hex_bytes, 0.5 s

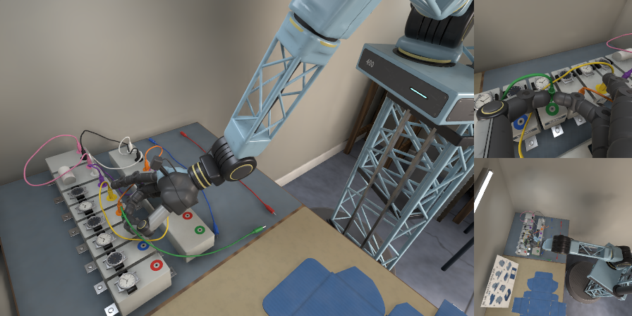R -203 510 413, -83 48 -28, -29 5 96, 3, tips 0 -16 159, 30 91 178, 0 10 162, -30 90 178. Base. Camera 612, 6 61 79, 100 -9 0

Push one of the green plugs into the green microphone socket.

7768137C67BA83077EFFF8007F28018008397E880081980D8008527E2800800800
